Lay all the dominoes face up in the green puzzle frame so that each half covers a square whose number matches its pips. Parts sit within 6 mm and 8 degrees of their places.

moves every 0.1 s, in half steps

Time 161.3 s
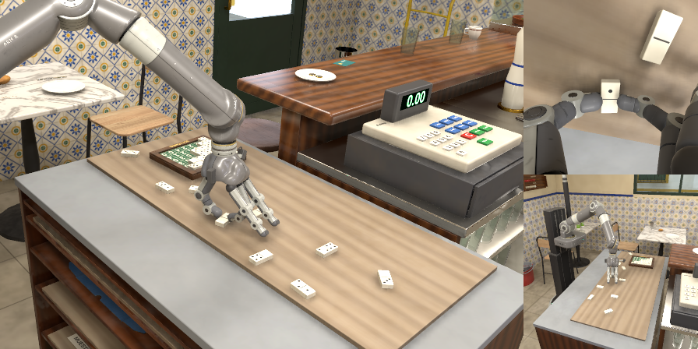C526 R490679551506600496588493452018t500477658i530620661m500518660r470622659e403557556

R500490500i500496503r500494505e496498504
R498478504500496500500t500503499i500495504m500495498r500493505e490492504
R493472528500476500500i500498502r500493505
R484472557496452501500r500494504
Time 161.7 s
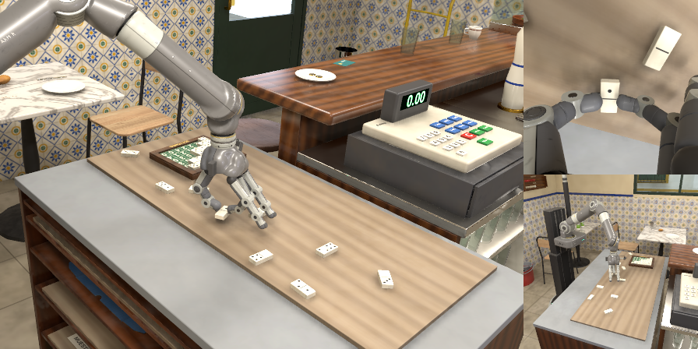C526 R489676553506600497591493460017t500477658i530612667m500518660r470615665e401555556

R472474592494426502500i500501499r500492505
R463474618493404504500
R460474626490396504500i500499500r500494504
R460474626490396504500i500497502m500496498r500496503
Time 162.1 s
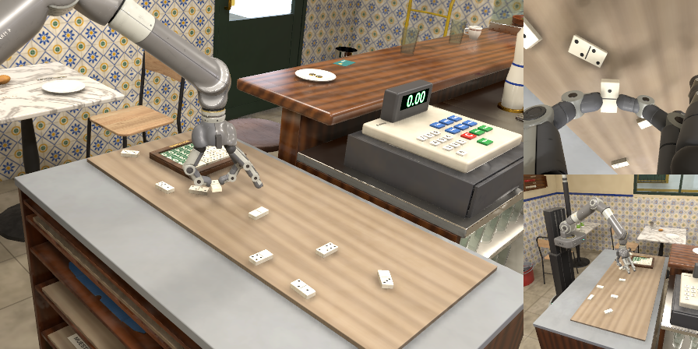C526 R481670577507600495596495527017t500477658i530613667m500518660r470607670e394551559

R460480624491396505500i500496502r500497502
R460484626493394507500i500495503r500498501e489512523
R461490625491396505500r500500499e491522529
R457498626491396505500i500496502r500500499e497532530
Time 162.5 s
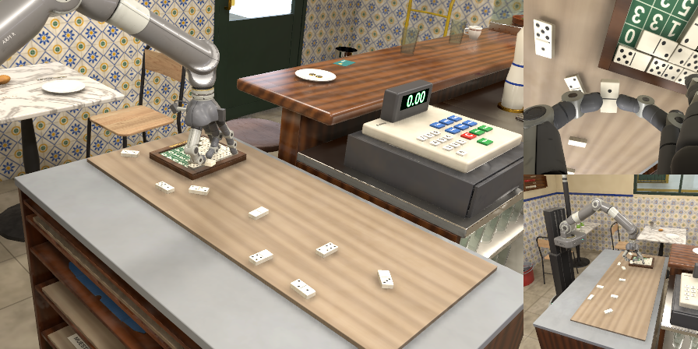C526 R471666609507600494536503593017t500477658i530607670m500518660r470604671e392553564

R458500625491394505500e501540531
R461498622493396507500e504550534
R460500621491398508500
R460504615491402505500
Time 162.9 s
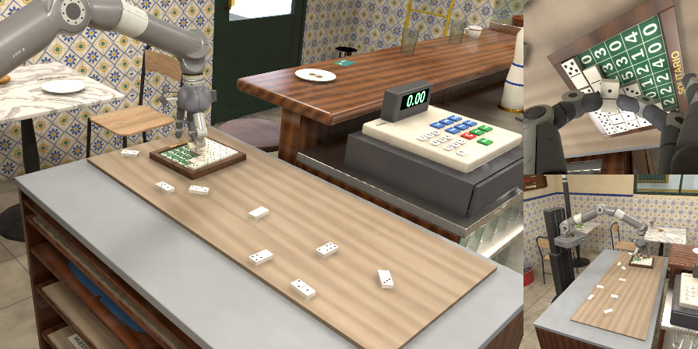C526 R462666636508599492457510590017t500477658i530605671m500518660r470604671e392565572

R469506594494420505500
R476508569496440504500
R489508536499466501500
R498502513
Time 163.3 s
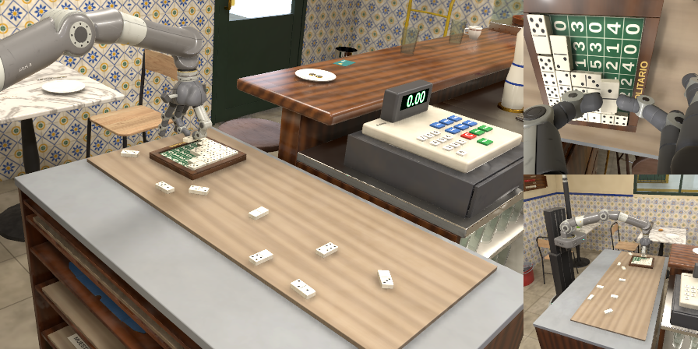C526 R458668649508599492426512567017t500477658i530605671m500518660r470604671e392578578

hold
hold
R500514497503500503500
R499528499504500504500t500502499i500501499r500502500
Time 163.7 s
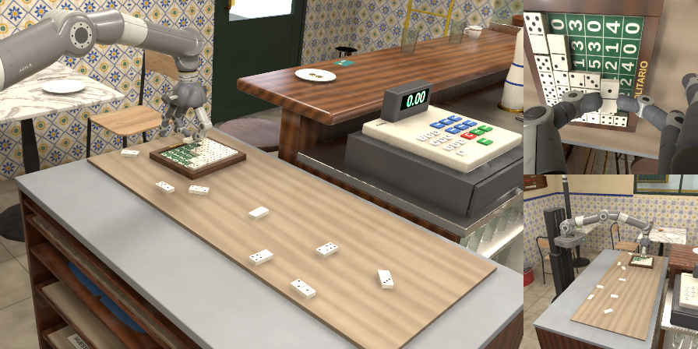C526 R458669649507600493426510567017t500477658i530605671m500518660r470604671e393579578

R501530499i500503499m500497499r500503499
R500524500i500504498r500504498
R501516501i500505497r500504498
R506508500t500501499i500502498m500498499r500503498
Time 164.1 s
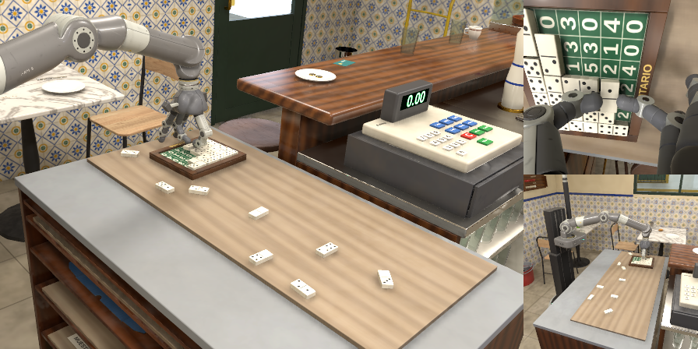C526 R458674649506600494426509567017t500477658i530609669m500518660r470610669e394581578

R506504500i500499500m500499500r500499500
R501502499t500499500i500498502m500501500r500497502
Rt500498500m500502500
R500500500t500496500m500504500
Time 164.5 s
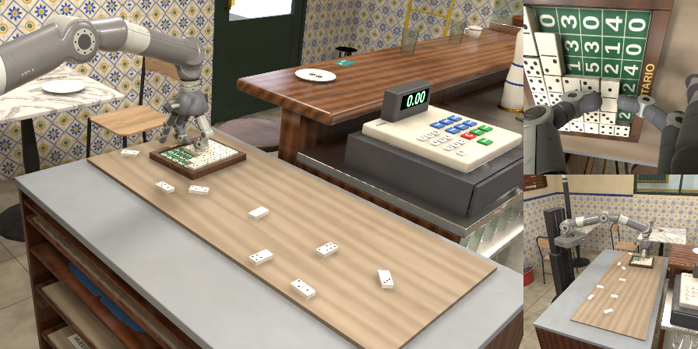C526 R459675649507600494427509567018t500477658i530608669m500518660r470608670e394582578

Rt500498500i500505496m500504500r500505496
Ri500511492r500511492
R500498500i500512491r500513490
R499486499t500501500i500511491r500511491
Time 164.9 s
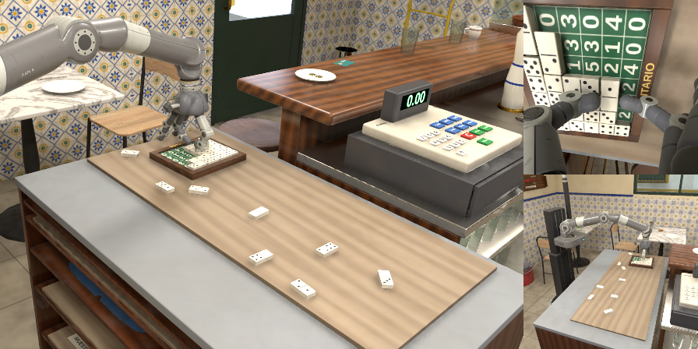C526 R459674649506600494427509567024t500474658i530618663m500522660r470618662e395582578

R500476497500502500500t500497500i500507494m500504500r500507494
R502474487501522499500i500505496r500505496
R506480476503546497500
R508486464504570496500
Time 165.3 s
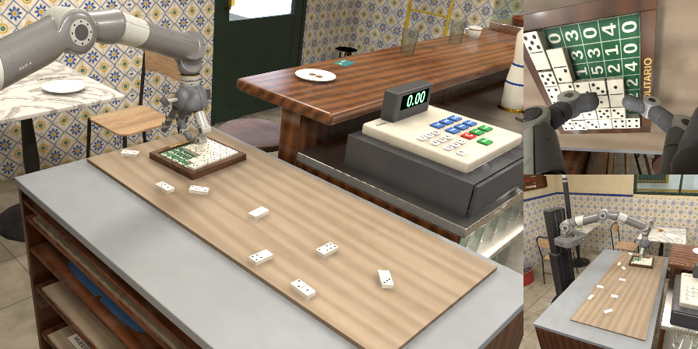C526 R459669645506600494446509584030t500472658i530624657m500526660r470625657e394577577

R510490454506588495500
R509492450506598492500
R510494448505600493500i500500499
R510494448506602495500
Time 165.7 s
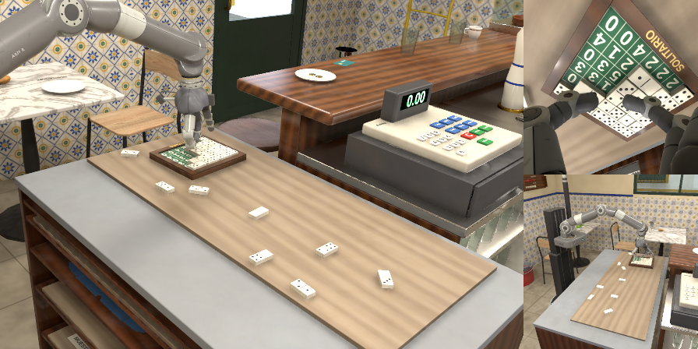C526 R462668634507600494519505598031t500472658i530623658m500526661r470625657e391567574

R512494444507604493500i500501499e477468499
R512492444506606492500
R510494445506606492500
R510498445506604492500
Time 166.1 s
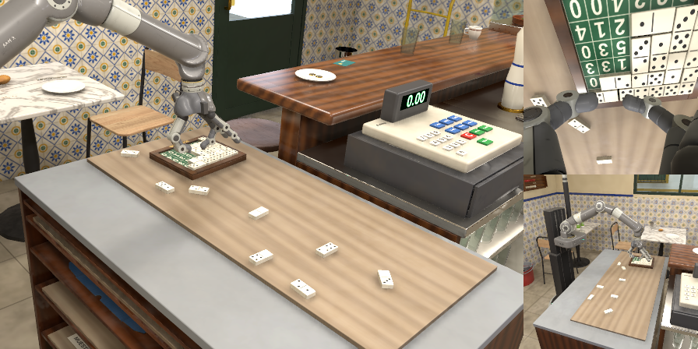C526 R464667622508599493585497553031t500471658i530625656m500526661r470625657e386560574

R511498443506604492500
R509500444506606492500
R509502444506606492500
R509504444508606491500e475498514
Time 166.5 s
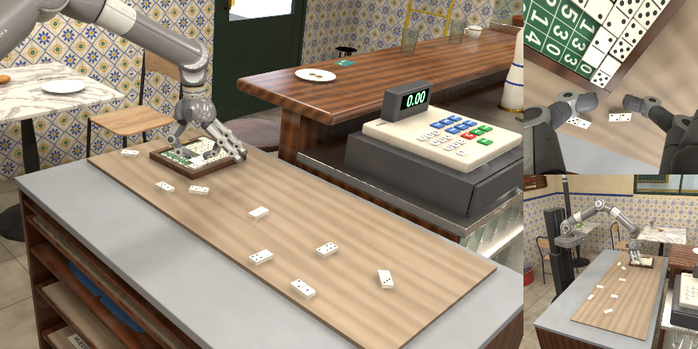C526 R467667609508599492596490473031t500471658i530625657m500526661r470625657e381557574

R509504444508604491500e475504517
R506506444508604491500
R508508445508606491500
R508508445508604491500
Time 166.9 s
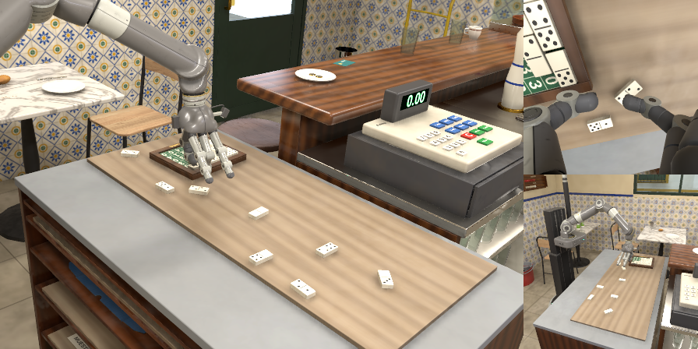C526 R468668597509599492544489411031t500471658i530625657m500526661r470625657e376559578

R508508445508604491500
R506510455506588492500
R505510466503564495500
R504508480503538497500
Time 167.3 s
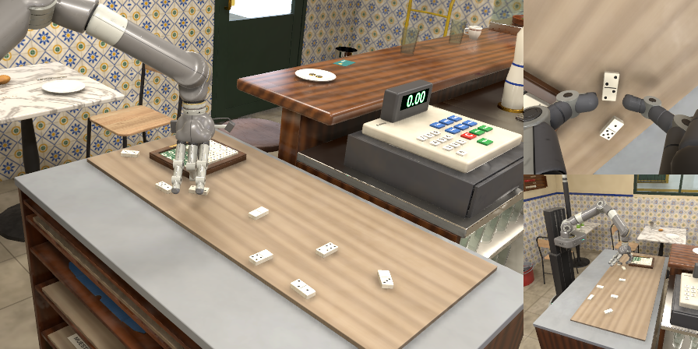C526 R469671587509599491485493401031t500471658i530625657m500526661r470625657e373562581

R502504493501514499500
hold
hold
R500518500
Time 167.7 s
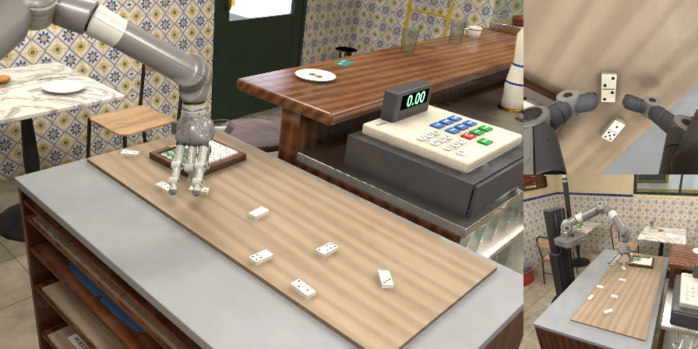C526 R470671587509599492481493402031t500471658i530625657m500526661r470625657e373563582

R501536499
R501538499
R501528501t500505500m500495500
R500518500t500511500
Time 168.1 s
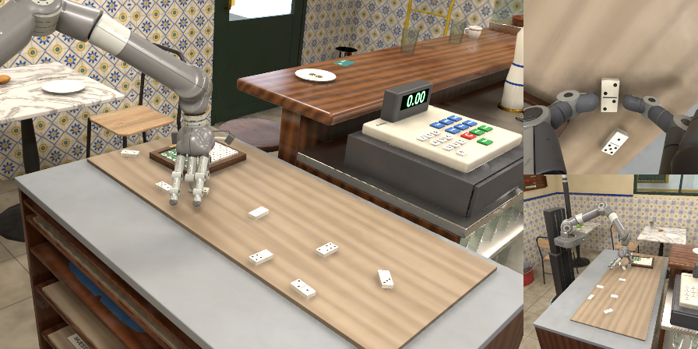C526 R470679587509599491482493402028t500473658i530625657m500524661r470625657e375567583

R500512500m500494500
Rt500503500m500494500
Rt500497500m500498500
Rt500497499i500498502m500496498r500499501
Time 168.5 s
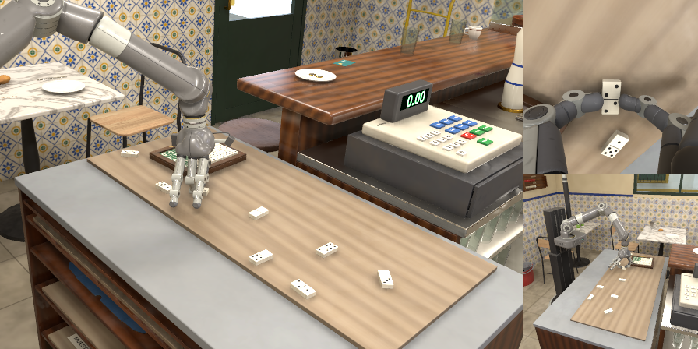C526 R470680587509599491482493402019t500478658i530625657m500520661r470625657e375568583

Rt500500498i500493506m500496497r500494505
Rm500496497r500493506
Rt500503499i500493506m500496499r500493506
Ri500492506m500495498r500492506
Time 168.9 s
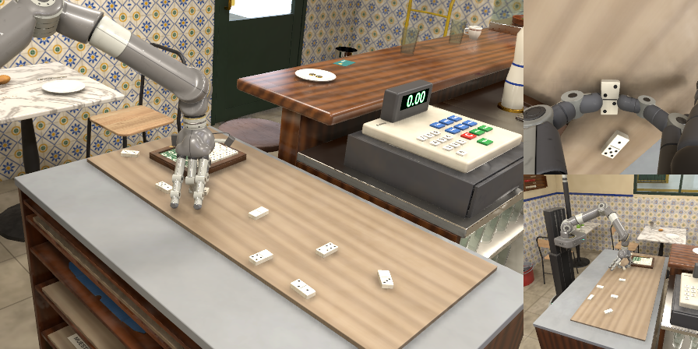C526 R470680587509599491482493402018t500477657i530618663m500519659r470618663e375568583

R500488500i500492506m500496499r500492506
R498474504500498500500i500492506r500492506e490492501
R494452527500490500500i500493505r500493505
R490438555497478500500i500496503
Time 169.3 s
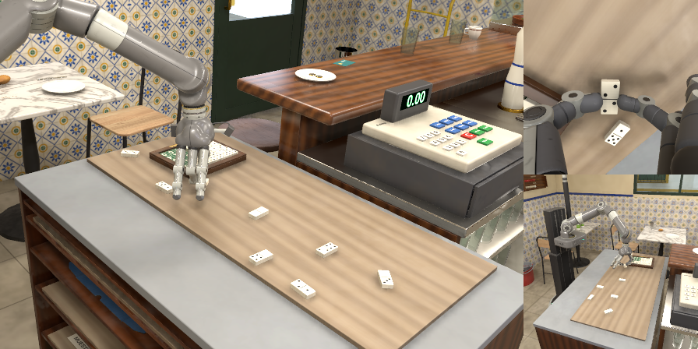C526 R469672591510599492488493401018t500477658i530609670m500518660r470609670e373565583

R485452588497462500500i500499500r500499500
R482480615497452500500i500501499
R480494625496448498500r500500499
R478494626496448498500i500498501r500497501
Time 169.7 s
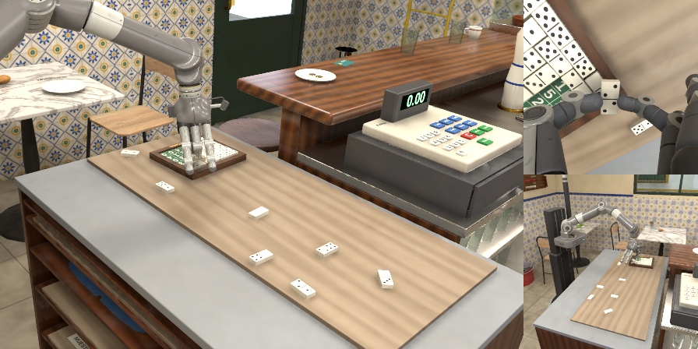C526 R465667617513599493524490404018t500477658i530609669m500518660r470608670e370566585

R478492626497448497500i500498501r500496502
R480494625497448497500
R478498623496450498500i500498501r500499501
R479500618496452498500
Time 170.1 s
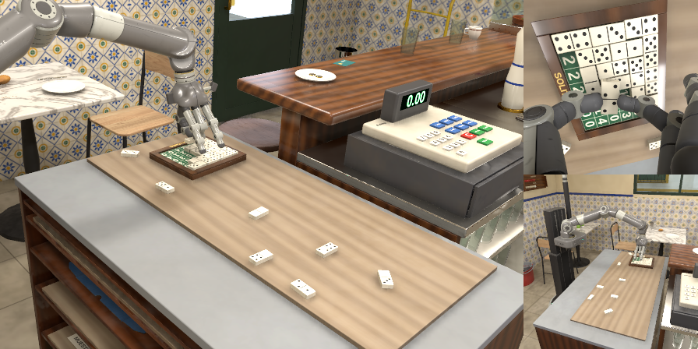C526 R460666645517598494560485421018t500477658i530606671m500518660r470605671e372575588

R484504597497460497500
R490510570499472499500
R495508537500484500500
R499504511
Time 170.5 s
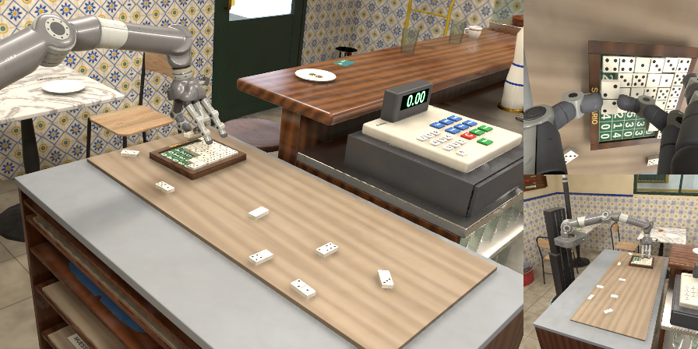C526 R458667658519598496573483434018t500477658i530605671m500518660r470605671e378586589

hold
hold
R501512499504502504500
R501526499505502506500i500501499m500497499r500501499
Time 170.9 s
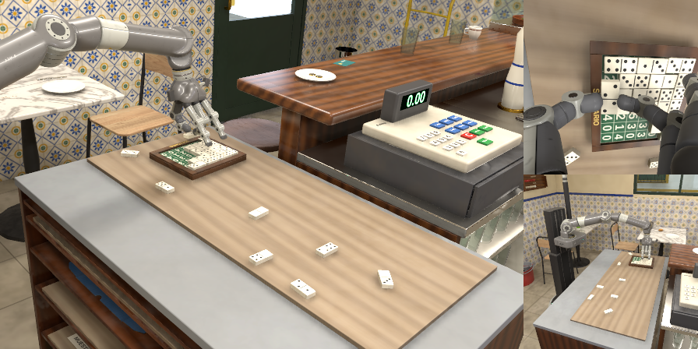C526 R458669658517599498573486433018t500477658i530605671m500518660r470605671e378587589

R503526497504502504500i500502499r500503498
R501518499t500502499i500504498r500504497
R501510499i500505497r500505497
R503506497t500501500i500504497r500505497
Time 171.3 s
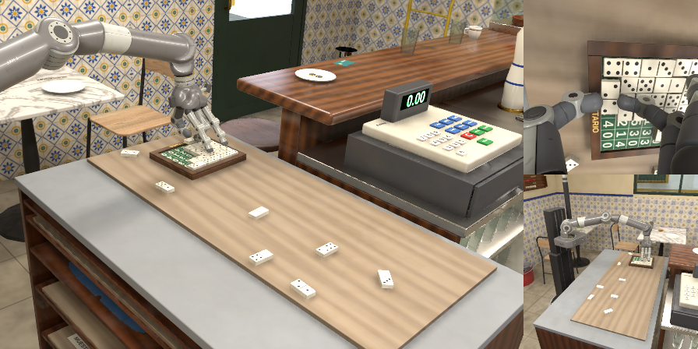C526 R458673658516599499573488433018t500478658i530609669m500519660r470609669e380588589

R504506499i500504497m500498499r500504497
R504510502i500502499r500502499
Rt500501500i500499501m500499500r500499501
R501502501t500499500m500501500r500498502
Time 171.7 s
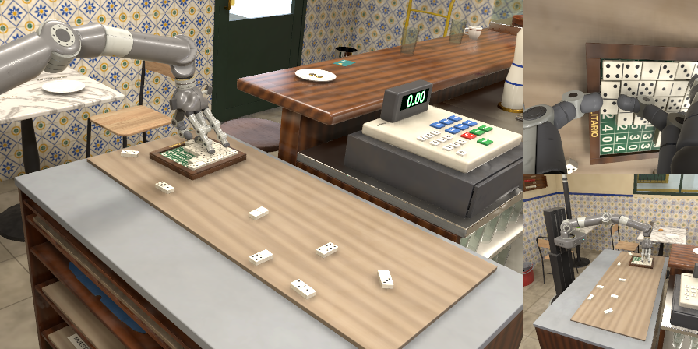C526 R459675658516599499573488433018t500477658i530611667m500518660r470611667e381590588

Rt500498500m500503500
R501500499t500497500
Rt500498500i500505497m500504500r500505496
Ri500509493m500502500r500510493
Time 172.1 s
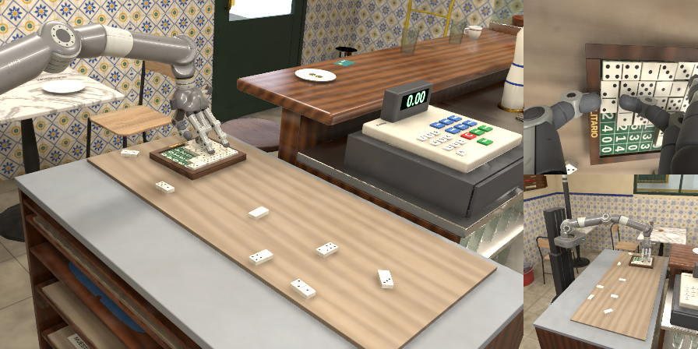C526 R459675658516599499573488433023t500475658i530613666m500522660r470612667e381590588

R500498500i500511492r500512491
R500486500i500505495r500509492
R500476494500502500500t500497500i500505496m500504500r500505496
R496472471501516501500i500505496r500505496
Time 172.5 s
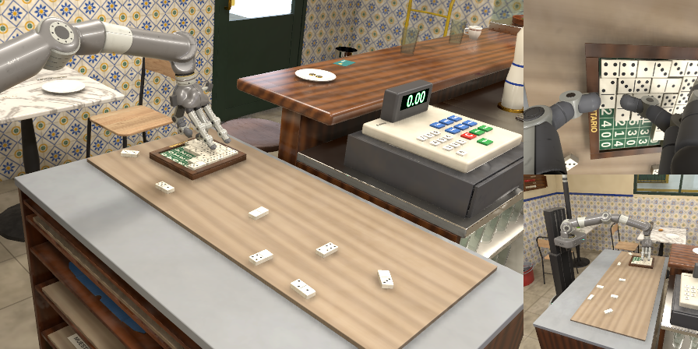C526 R459672658516599499572488432025t500475658i530617664m500523660r470619662e380588588

R491476444504534504500t500497500i500504497r500505496e459444505
R485480423505550506500i500505496r500504496e450434501
R483484405505560506500i500504496
R481486394504566507500
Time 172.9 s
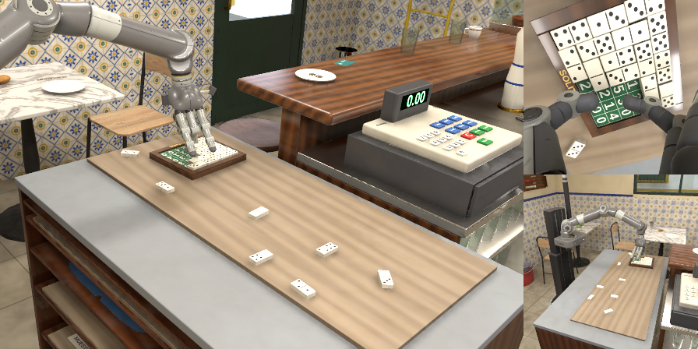C526 R456667638510599498538494408031t500472658i530622660m500526660r470622660e370573588

R480490384502574509500i500503497r500504496
R480496378502578509500i500505496
R479500374499580508500i500503497
R478506375498580510500i500503497
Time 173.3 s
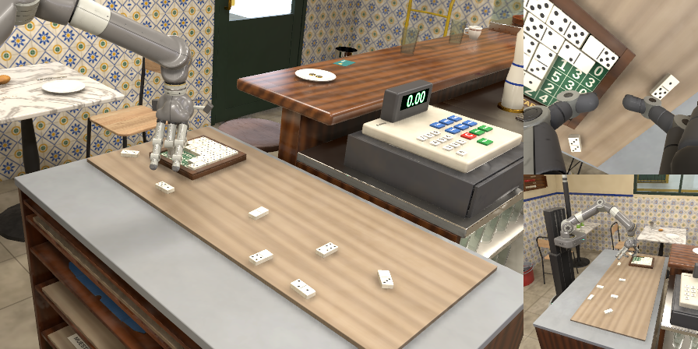C526 R451666611503600497479498402031t500472658i530624658m500526660r470622660e362562585

R479512377497580508500e483492499
R481516391495570507500e488502505
R485518417495554507500
R492516448496534504500
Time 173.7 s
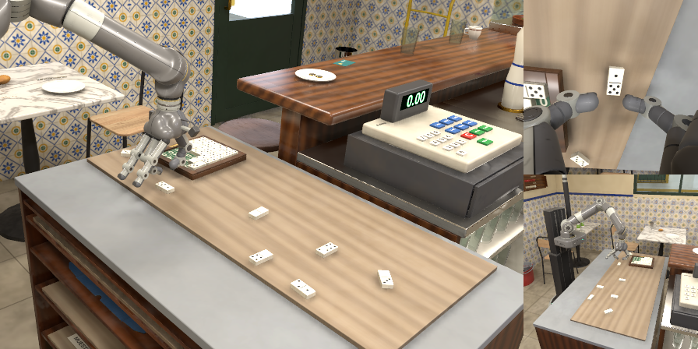C526 R447670590496600496436494423031t500472658i530625657m500526660r470622659e360560585

R497510479
R500502497499502501500
R500500500
hold
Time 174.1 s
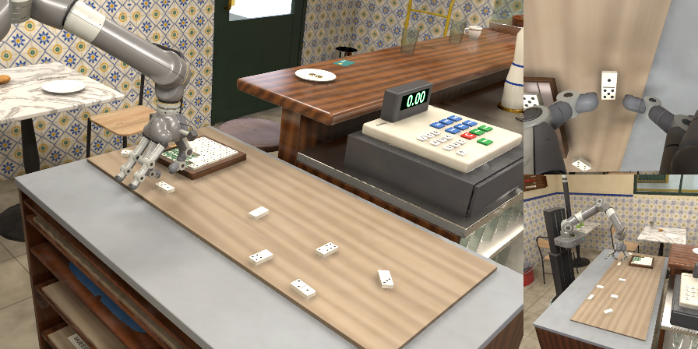C526 R447671588495600495434493425031t500472658i530625657m500526660r470622659e360561585

R500510500
R500528500
R500538500
R501534499
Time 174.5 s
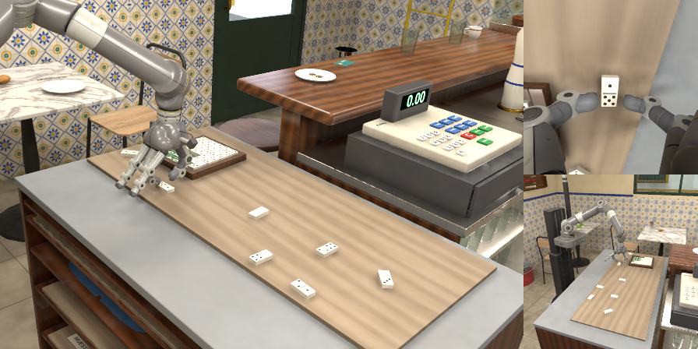C526 R447677588495600495434493425031t500472658i530625657m500526660r470622659e361564586

R501524499t500508500m500491500r500503497
R500514500t500501500i500499501m500498499r500502498
R500508500t500503499i500495504m500495498r500499500
Rt500503500i500500501m500495500r500503497
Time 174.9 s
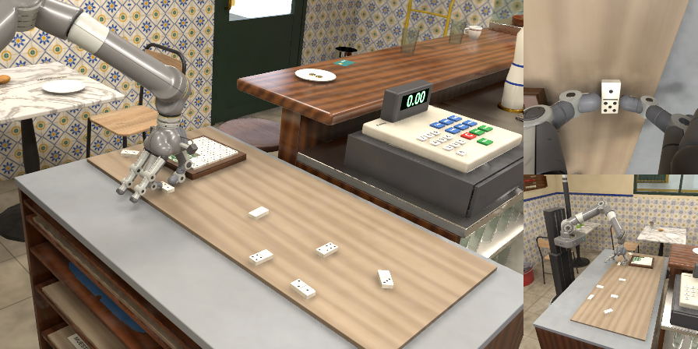C526 R447680588495600495434493425023t500475658i530622659m500521659r470619662e362566587

Rt500503500i500501499m500496501
Rt500503500m500496501
Rt500499500m500499500
Rt500501499i500498502m500497498r500503497
Rt500502498i500493506m500495497r500499501
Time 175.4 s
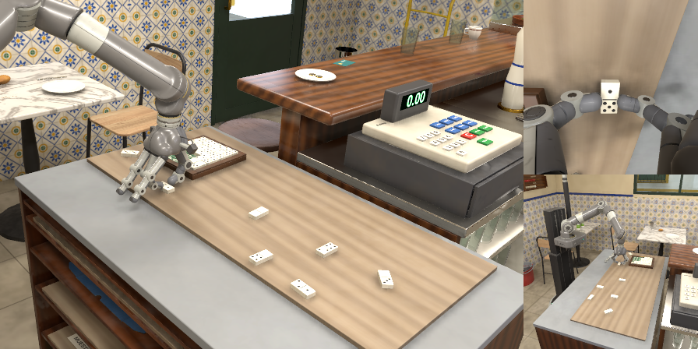C526 R447680588495600495434493425018t500476658i530624658m500518660r470620661e362566587

R500494500t500503499m500495498r500496503
R500484500i500492506r500495504
R502472511i500492506r500495504
R508462533503500497500t500503499i500492506r500494504
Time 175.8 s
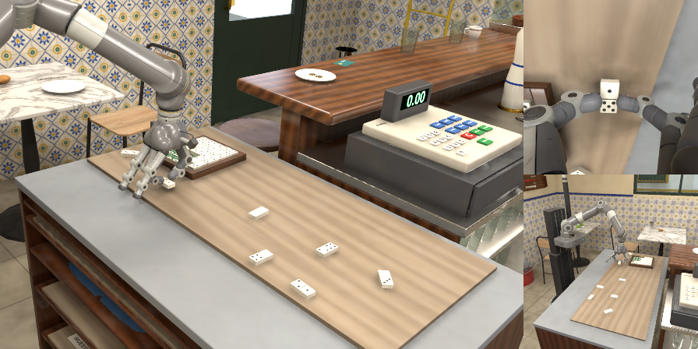C526 R447676589495600495434493425018t500477658i530615664m500518660r470615665e361564587

R515460559506500495500i500492505r500497502
R522464585507500493500i500492505
R525474598507500493500r500497501
R526484602509502492500i500496502r500497502
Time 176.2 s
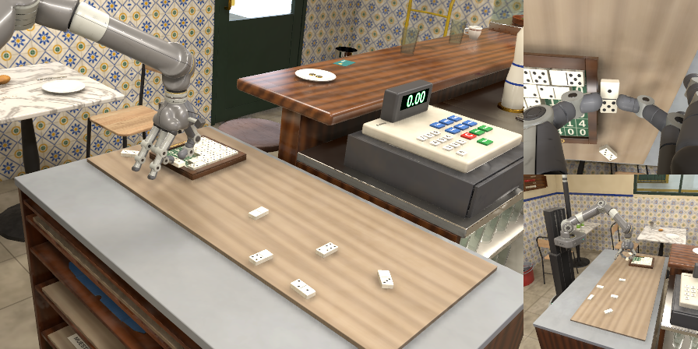C526 R452668609500600501433501425018t500477658i530606671m500518660r470610668e361565587

R525490604510502491500r500496502
R525492601510500491500r500495503
R523496589509500492500i500501500r500497502
R518502569507500493500
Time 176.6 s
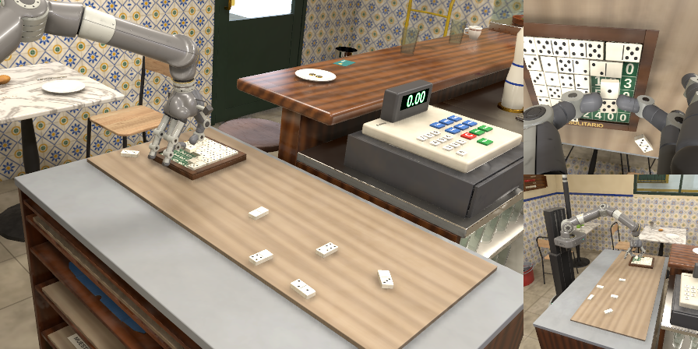C526 R457667631506600506433509426018t500477658i530605671m500518660r470606671e364573590

R510506542
R505502517
hold
hold
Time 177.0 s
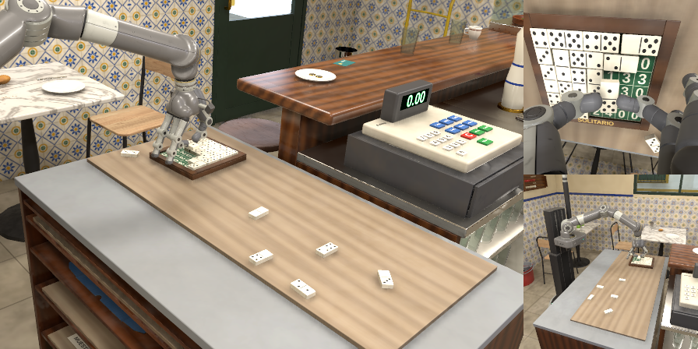C526 R458667634507599508433511426018t500477658i530605671m500518660r470606671e365575590

R500500497503500500500
hold
hold
R501514499i500501499m500497499r500500499
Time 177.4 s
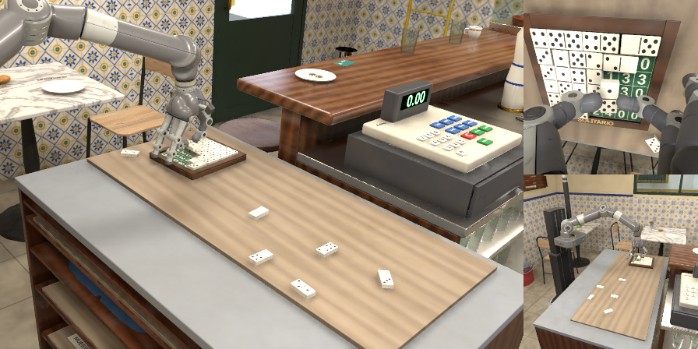C526 R458668634507599509433511426018t500477658i530605671m500518660r470606671e365575590

R501528499501502501500t500502499i500502498r500502499
R501530499i500504497r500503498
R501524499i500505497r500505497
R503516500i500505497m500498499r500504497
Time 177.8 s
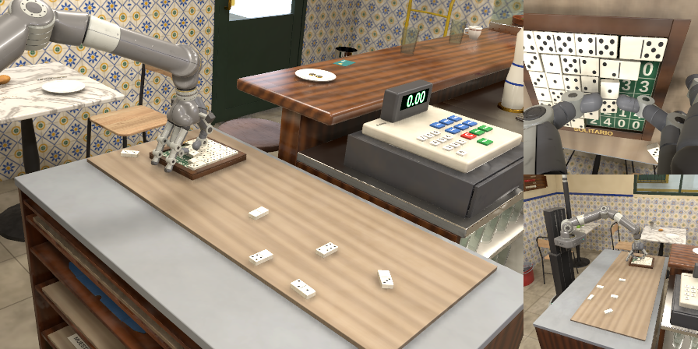C526 R459674634506599509433511427018t500477658i530609668m500518660r470609669e367578591

R506510500t500501499i500503499r500503498
R506504500t500501500i500499501m500499500r500499501
R503502500t500499500i500496502m500501500r500497502
Rt500498500i500497501m500502500
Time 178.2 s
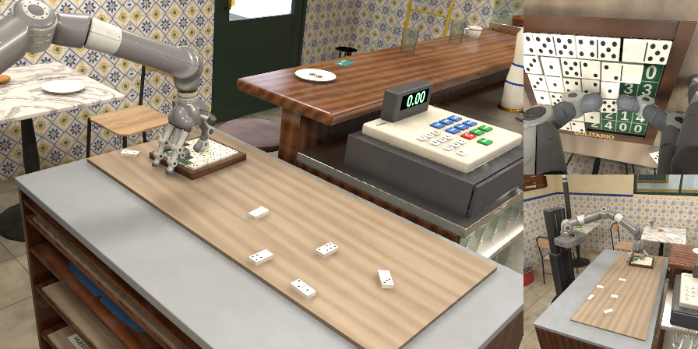C526 R460675634506599509433511427018t500477658i530608669m500518660r470609669e368579591

Rt500496500i500498501m500504500
Rt500498500i500507495m500504500r500506496
Ri500511492r500512492
R500496500t500501500i500513491r500513490
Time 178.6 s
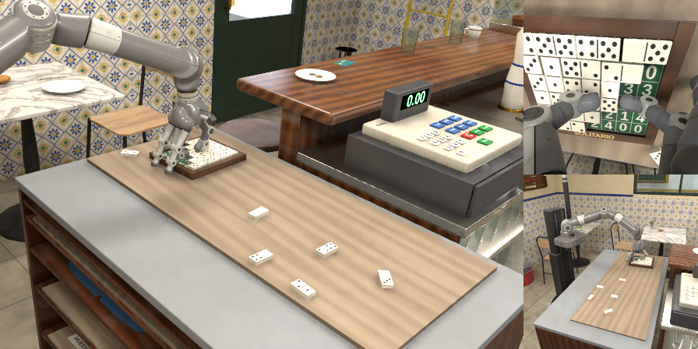C526 R460675634507599509433511427024t500474658i530615664m500522660r470616664e368579591

R500486500r500510492e499500501
R497476500500498500500t500497500i500507495m500504500r500506495
R477476501497490500500r500504496
R453480504493480501500i500502498r500502498
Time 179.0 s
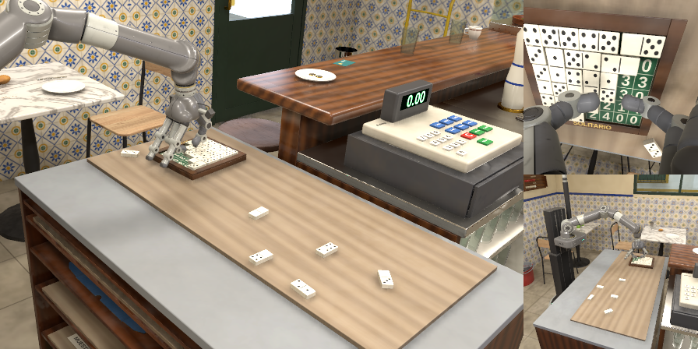C526 R456670634506599508437510423029t500473658i530624658m500525660r470623658e365577591

R423484509491470502500i500501499
R404486513489462502500
R396492512487458503500i500503497
R396498512486458505500i500503497
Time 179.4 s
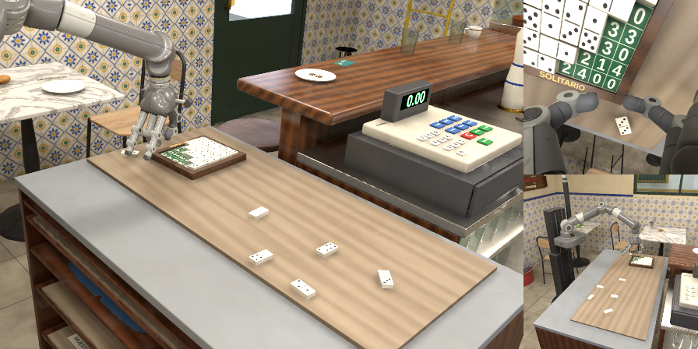C526 R435668637503600502462503408031t500472658i530623659m500526660r470624657e352569591

R396502512487458506500
R399506512490460506500
R417512509491468505500
R442514506493478504500
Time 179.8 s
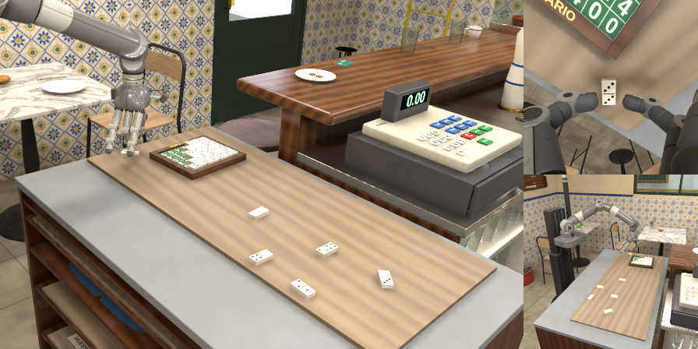C526 R415670639500600494489495401031t500471658i530622659m500526660r470624657e340565590

R473510503496488504500
R493502501
hold
hold
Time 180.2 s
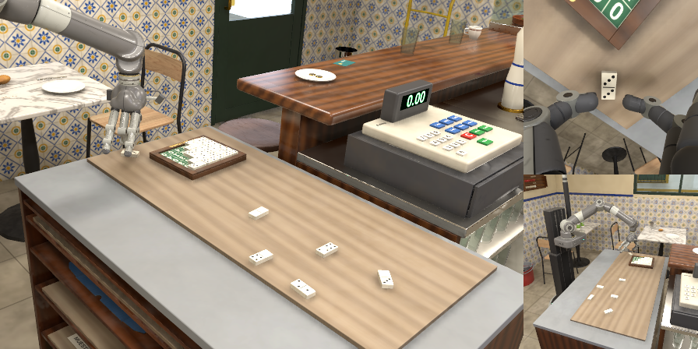C526 R413670639499600493492493401031t500471658i530622659m500526660r470624657e339565590

R500520500e495516507
R501538499
R500538500
R500530500t500505500i500503498m500496500
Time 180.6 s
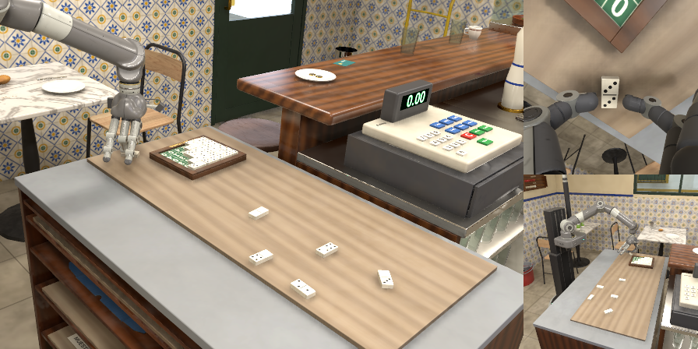C526 R413677639499600493492493401031t500471658i530622659m500526660r470624657e339569592

R500520500t500508500m500493500
R501510499t500502499i500501499m500497498r500498501
R500504500t500501500i500501499m500497500r500501500
Rt500502500m500495500
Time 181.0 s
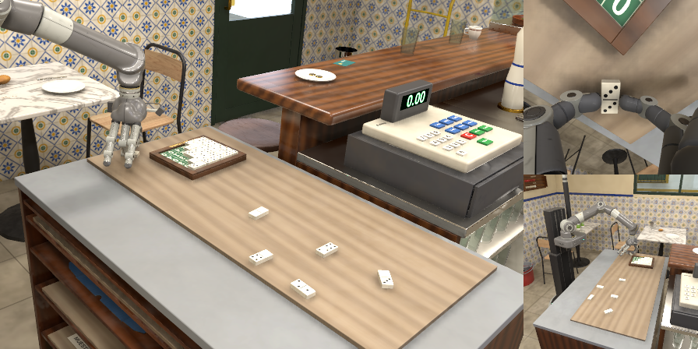C526 R413680639499600493492493401022t500476658i530624657m500521660r470624657e340571592

Rm500496501
Rt500504500m500495500
Rt500500499m500498499
Rt500502498i500496503m500495497r500495504
R501498499i500493506r500493506
R501490499t500503499i500492506m500495498r500493506
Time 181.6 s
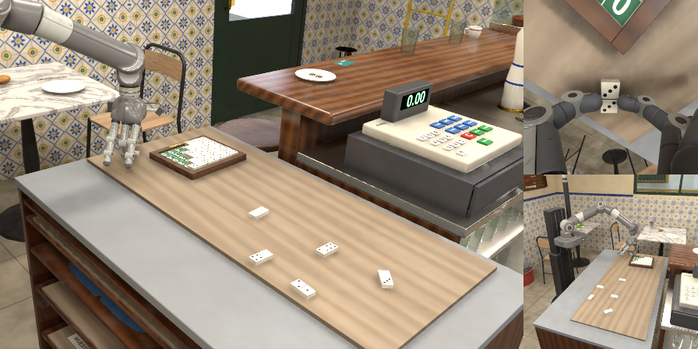C526 R413680639499600493492493401018t500477658i530622659m500518660r470623658e340570592

R504476499i500492506r500492506
R526456493503512497500i500492506r500492506
R555446486506526495500i500492505r500492506
R586460477510540494500i500492505r500492505
